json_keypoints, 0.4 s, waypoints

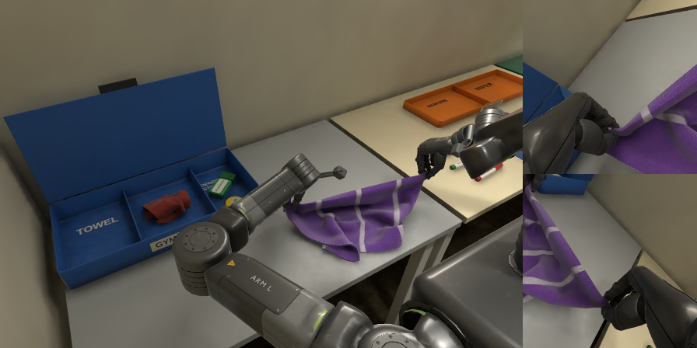R 455 -343 112, 0 0 -100, 98 21 0, 0, tips 14 37 124, 22 51 126, 4 50 126, -13 47 122, -28 49 109. L 575 21 68, 0 0 -100, -94 34 0, 0, tips 13 -37 124, 23 -50 126, 1 -50 126, -12 -46 122, -28 -49 109. Base. Camera -29 429 777, 69 -35 -64, -47 -88 -3
{"right": {"points": [455.4, -343.0, 231.8, 445.6, -344.8, 111.8, 465.2, -340.6, 111.8], "thumb": [14.2, 36.8, 123.7], "index": [21.9, 51.2, 125.9], "middle": [4.0, 50.1, 126.0], "ring": [-12.5, 46.9, 121.9], "little": [-27.7, 49.0, 109.2]}, "left": {"points": [575.2, 21.0, 188.5, 565.8, 24.7, 68.5, 584.5, 17.8, 68.4], "thumb": [13.1, -36.8, 124.1], "index": [22.6, -50.0, 125.6], "middle": [1.4, -50.2, 126.2], "ring": [-12.5, -46.5, 122.0], "little": [-27.5, -49.3, 108.7]}, "base": [0.0, 0.0, 0.000]}

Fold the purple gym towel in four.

{"right": {"points": [456.6, -341.6, 232.6, 446.7, -343.2, 112.6, 466.3, -339.2, 112.6], "thumb": [15.5, 44.1, 121.8], "index": [20.1, 41.8, 122.1], "middle": [4.4, 46.1, 123.9], "ring": [-12.5, 47.2, 121.8], "little": [-27.8, 49.7, 109.2]}, "left": {"points": [574.6, 23.7, 190.7, 565.5, 27.8, 70.7, 584.3, 20.9, 70.7], "thumb": [18.9, -68.3, 109.1], "index": [18.6, -31.6, 116.7], "middle": [4.6, -39.3, 120.1], "ring": [-12.5, -46.4, 122.0]}, "base": [0.2, 0.0, 0.000]}
